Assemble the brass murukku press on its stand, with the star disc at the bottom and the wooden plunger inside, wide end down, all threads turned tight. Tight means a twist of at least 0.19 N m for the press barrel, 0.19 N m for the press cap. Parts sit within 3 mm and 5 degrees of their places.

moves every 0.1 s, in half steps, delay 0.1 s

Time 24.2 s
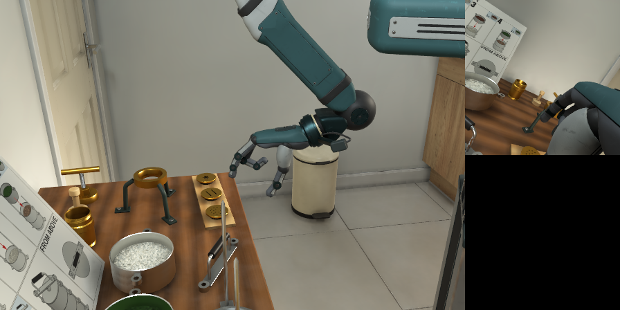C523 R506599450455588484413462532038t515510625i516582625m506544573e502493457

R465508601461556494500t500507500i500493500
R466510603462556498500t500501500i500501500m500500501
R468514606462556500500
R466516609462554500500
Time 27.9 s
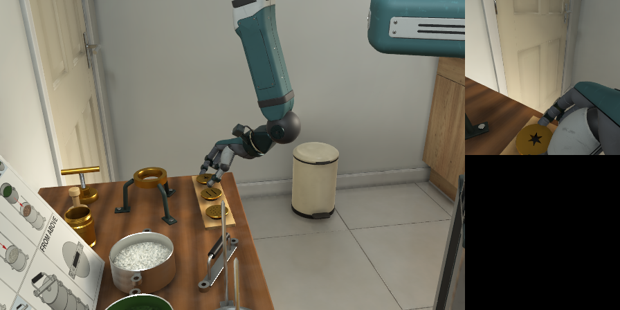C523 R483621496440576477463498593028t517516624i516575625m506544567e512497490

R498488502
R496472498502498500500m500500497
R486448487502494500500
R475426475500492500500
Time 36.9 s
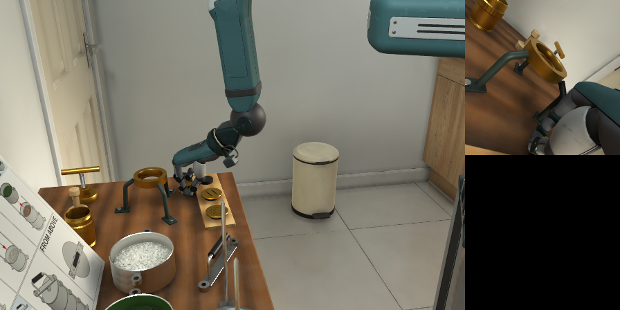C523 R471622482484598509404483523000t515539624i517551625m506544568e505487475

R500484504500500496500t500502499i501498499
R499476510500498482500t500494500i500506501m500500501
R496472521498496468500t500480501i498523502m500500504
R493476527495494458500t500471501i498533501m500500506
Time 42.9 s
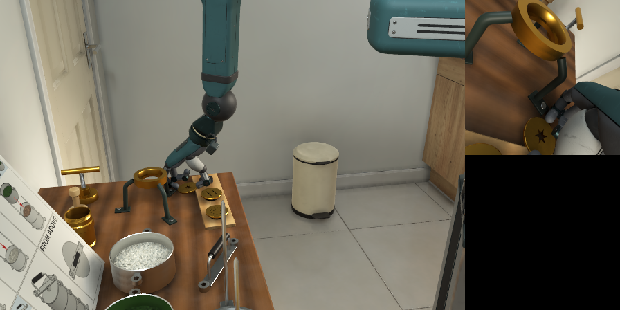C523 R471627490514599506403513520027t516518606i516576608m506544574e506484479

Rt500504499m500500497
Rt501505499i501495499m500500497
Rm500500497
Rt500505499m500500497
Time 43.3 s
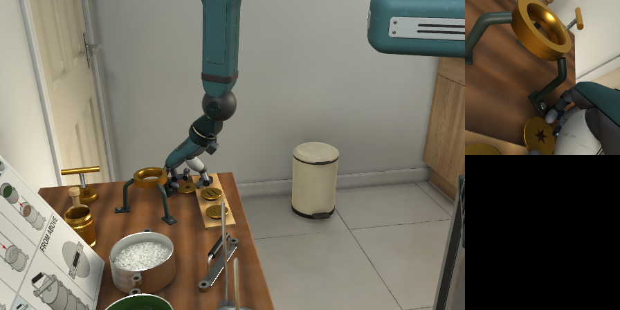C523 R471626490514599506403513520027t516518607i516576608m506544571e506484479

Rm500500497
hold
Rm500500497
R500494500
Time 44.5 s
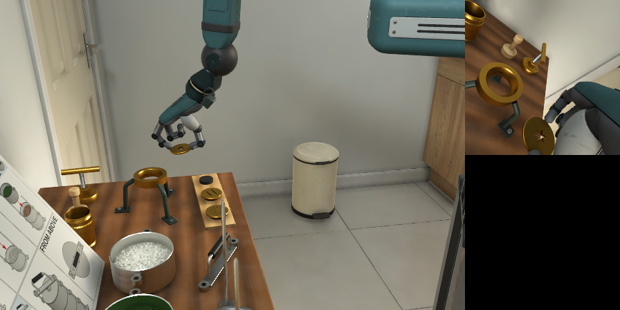C523 R467593485505600504403504523027t516518607i516576608m506544563e511453474

R441446428495492513500
R441484428495490511500
R451512441497492506500
R467526460498494504500
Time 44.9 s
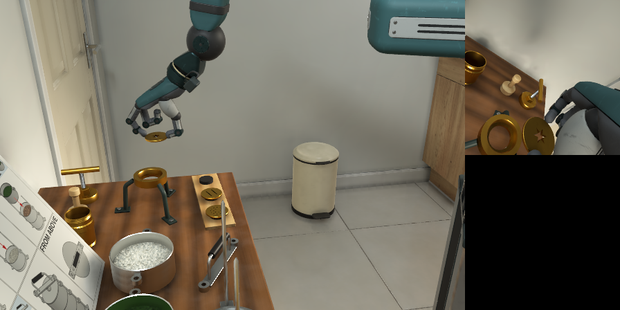C523 R455589471498600501401498517027t516518607i516576608m506545562e510451465

R483526478498496502500
R495518489
hold
hold
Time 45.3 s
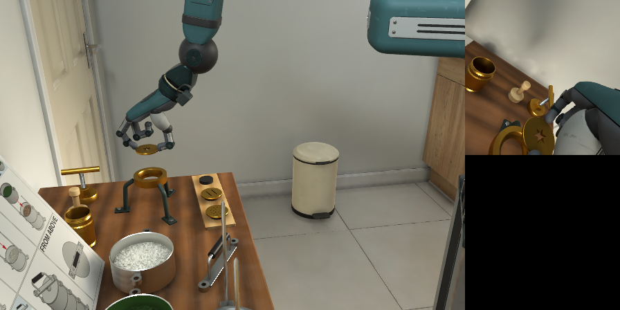C523 R453592469497600501401497516027t516518607i516576608m506545562e508455464

R500500500
hold
R500504500
R500510502
R500522502
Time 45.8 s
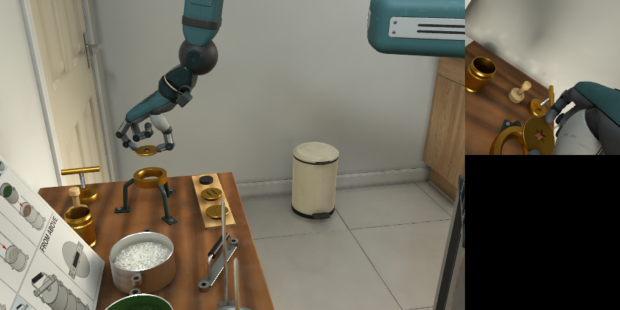C523 R453593469497600501401497516027t516518607i516576608m506545562e507456464

R500536502498502498500
R500542502
R500542504498502496500
R500536504498502498500
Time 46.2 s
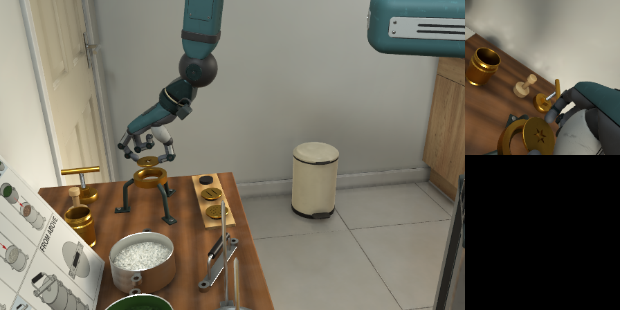C523 R453601469499600500402499517027t516518607i516576608m506545562e505463464

R500528502
R500520500
R500514500500500500500
hold
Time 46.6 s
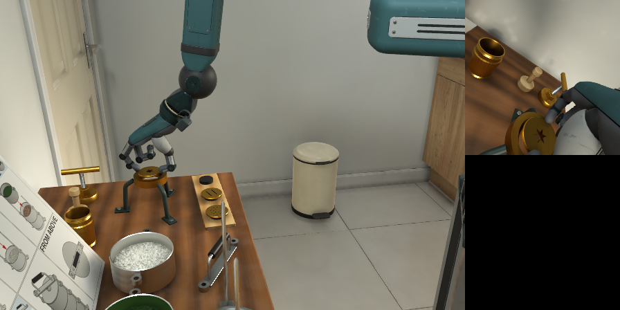C523 R453606469499600499402499518027t516518607i516576608m506545562e504468465

R500502502
Rt500502499i500497499
Rt500499500i500499500
Rt499498501i500502500
Rt499495503i499505502
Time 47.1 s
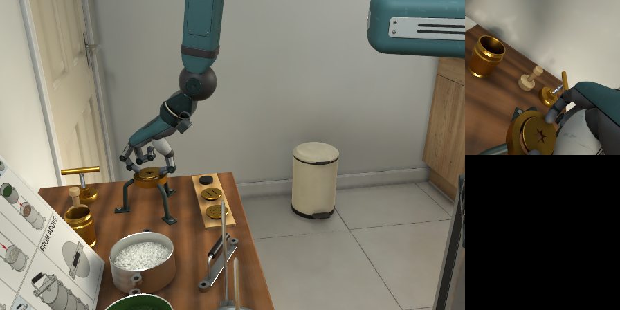C523 R453606469499600499402499518028t516518607i516575608m506545562e504468465

Ri499505503m500499503
Ri499503502m500499506
hold
Rm500500505
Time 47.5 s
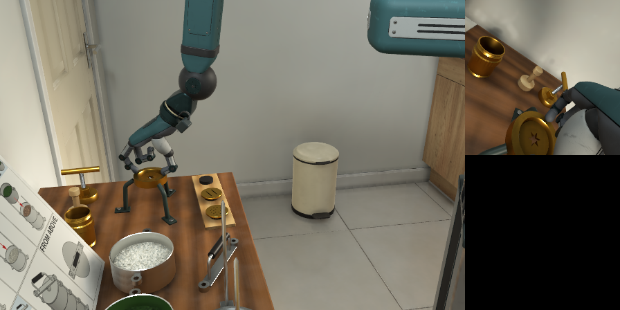C523 R453606469499600499402499518033t515514609i515580610m506544567e504468465

hold
hold
R500490498t500493510i499511514m500500502
R498476496t500487515i500515516m500500503
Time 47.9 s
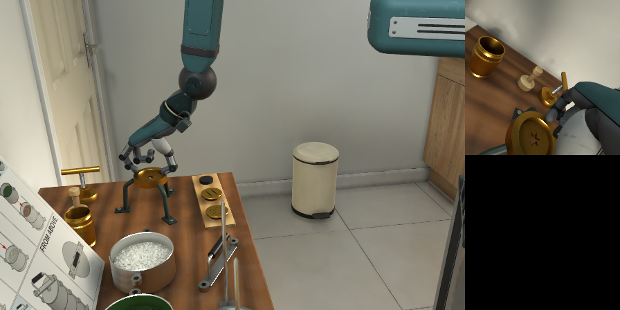C523 R453605469499600499402499518035t515512612i515581614m506544571e504467465

R490462487500498498500t499490512i502511513m500500503
R480452480500496500500t501496505i501501502
R479456478500494500500t502499501m500500501
R486470482t500500501m500500501
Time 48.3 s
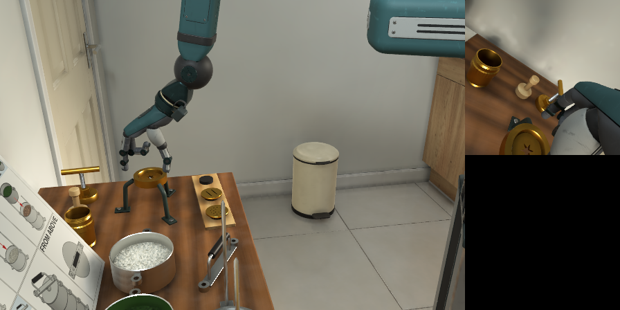C523 R451597467499600499401499516050t516503624i516592626m506544573e506460462

R491486491t499499500
R496496496
hold
hold
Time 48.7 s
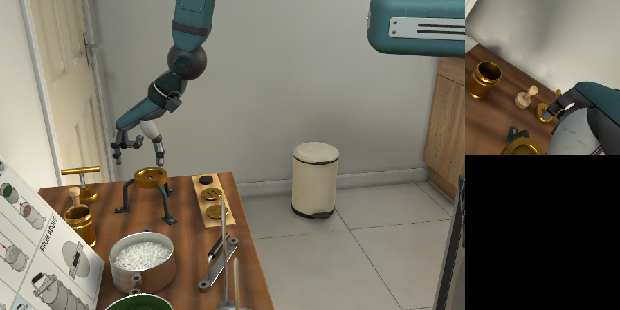C523 R449594465499600499401500515051t515502624i515592626m506544574e506458461

hold
Rt500499500i501502500m500500504
Rt500494500i504507500m499505522
Rt500490499i506511499m498528543
Rt500488499i506508500m498551544
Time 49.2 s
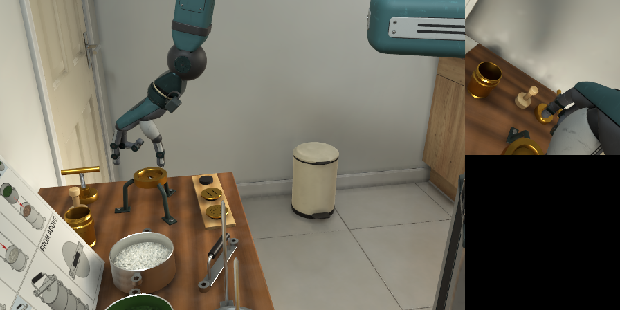C523 R449595465499600499401500515063t515496624i519599626m505549599e506459461

Ri505507499m499551527
Rm503537507
Rm502518500
Rm502508499
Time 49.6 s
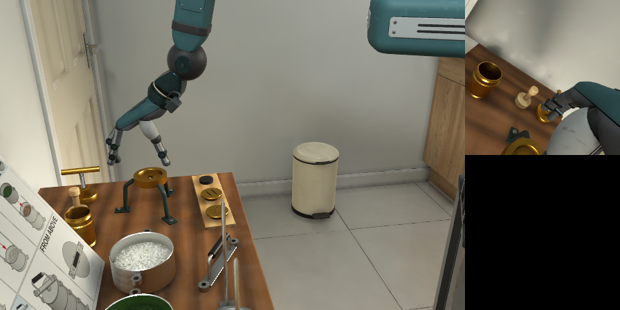C523 R449595465499600499401500515096t515488623i524605625m506604625e506459461

hold
hold
hold
R496494496498502502500t500514501i500490500m500490500
R491488489495506505500t500517501i500488500m500488500
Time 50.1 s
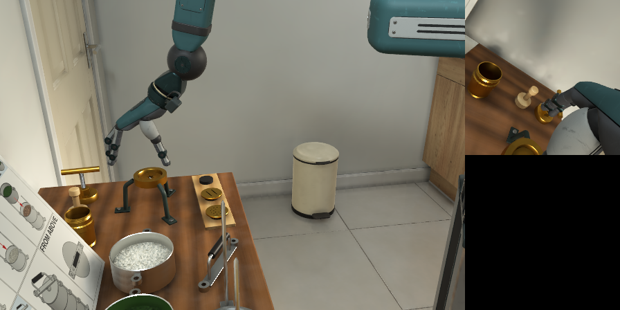C523 R449594465499600498401499515096t515491624i524602625m506604625e506458461

R484492480485516510500i500488500m500488500
R479500472476528517500t500505500i500495500m500495500
R474510471466536522500i500497500m500495500
R474516469459540525500m500496500
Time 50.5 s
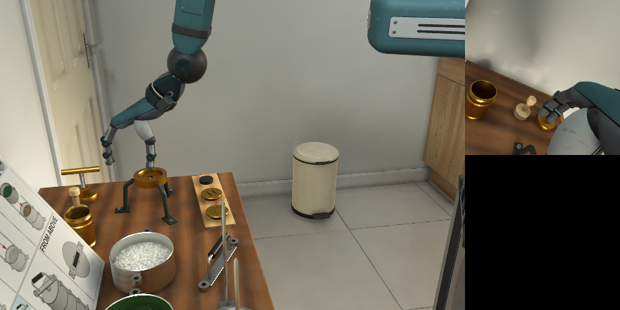C523 R444594459487598484406493533072t515504624i523590625m506593625e505461459

R474520469455542527500
R476522471453540528500
R476524471453536526500
R477528473452532524500
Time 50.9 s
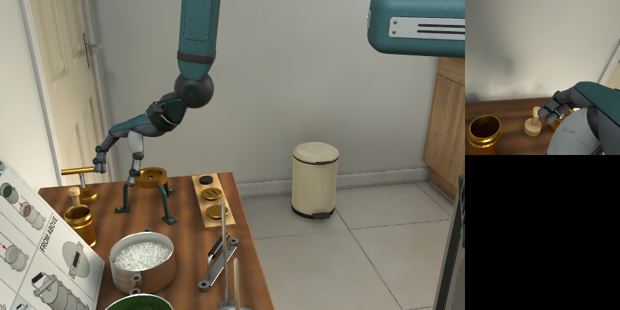C523 R438598452462584461421493561071t515504624i523589625m506590625e503472456

R477528474458526521500
R479526476468518516500
R484520482481510510500
R486516487493502505500
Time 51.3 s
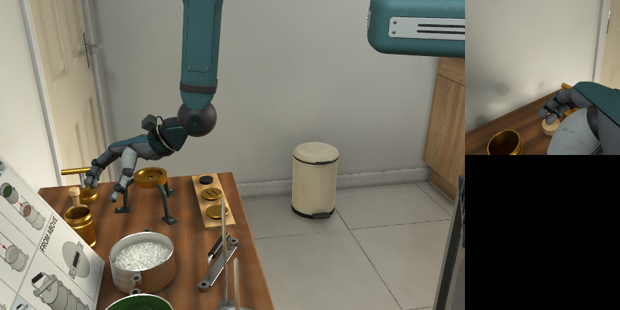C523 R433602446447568449431500572071t515504624i523589625m506590625e501483453

R493510493
hold
hold
hold
R496504498
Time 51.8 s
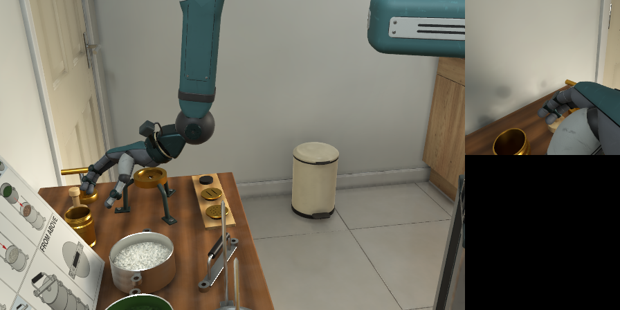C523 R432604445447567449430500572071t515504624i523589625m506590625e501485453

R491510493
R484518486500498500500
R480526482500496500500
R477530478500496500500
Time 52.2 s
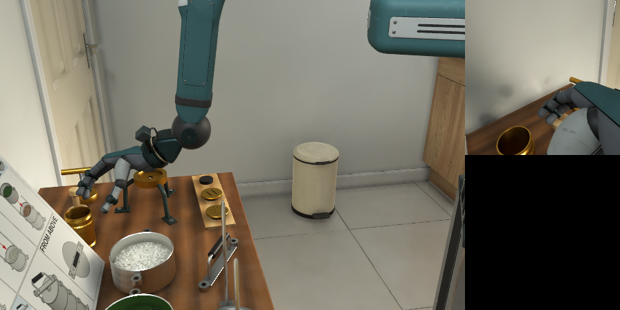C523 R429607443448567448429500571071t515504624i523589625m506590625e501489451

R477530478500496500500
R480524480500496500500
R484520486t500505500i500494500m500495500
R489512491500498500500
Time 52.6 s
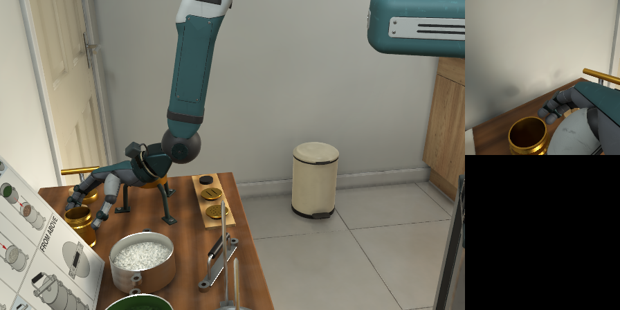C523 R425612438449567446427500569068t515505624i523588625m506588625e502496449

R495508495t500505500i500494500m500495500
R496502498t500504500i500494500m500495500
Rt500504500i500495500m500495500
R500500500t500504500i500495500m500495500
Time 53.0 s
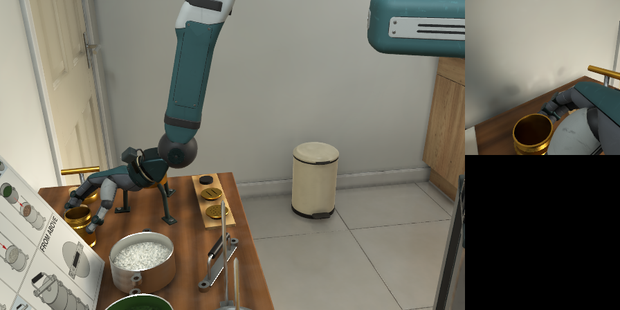C523 R424614438449567446427500568055t515511624i523580625m506582625e502498449

Rt500504500i500495500m500495500
Rt500504500i500495500m500495500
Rt500501500i501500500m500499500
Rt500507499i500498499m500498499
Rt501515498i499494499m500495498
Rt501519497i499491499m500492498
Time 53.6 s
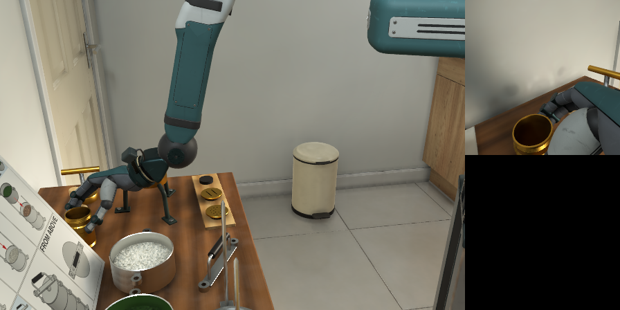C523 R424614437449567446427500568048t515515624i524577625m506578625e502498449

Rm500492498
R500498502t501519497i499489499m500490498
R500486502
R502470504
R507442509500502500500t503519497
R520418520500504500500
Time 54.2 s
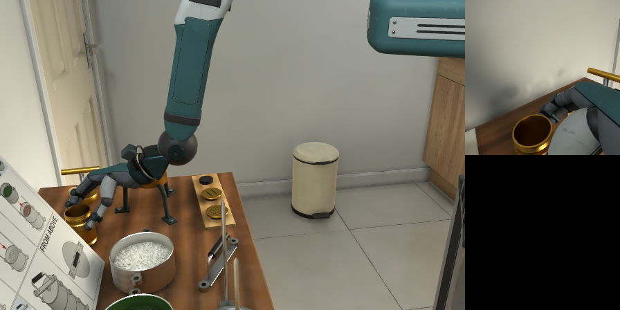C523 R425610438449567446427500569047t514515624i524576625m506577625e502491449

R537404540500506500500
R555408558500510500500
R571424572500514500500
R580442581500516500500
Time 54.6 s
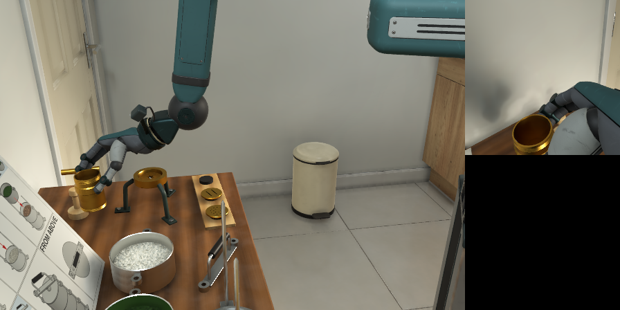C523 R435590450446568450432500574047t515515624i524576625m506577625e503471455

R582464581500518500500
R575482576498518500500
R562500563498516500500
R548510551500512500500
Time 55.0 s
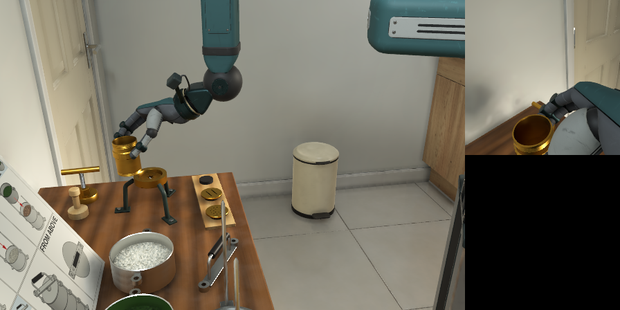C523 R450585465440567457442500581047t515515624i524576625m506577625e505464465

R532518533500508500500
R516516516500504500500
R507510507
hold
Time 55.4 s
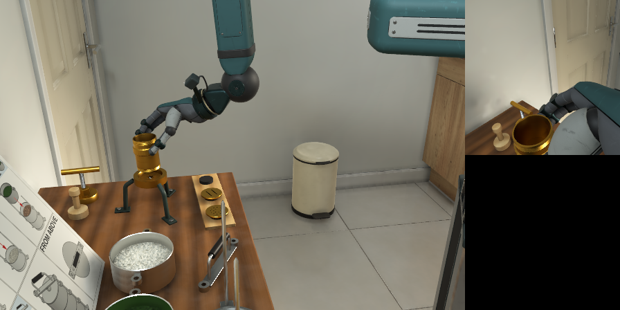C523 R454589470438567459445500584047t515515624i524576625m506577625e505467468

hold
hold
R500502500
R500504498500500502500
R500508498498500504500
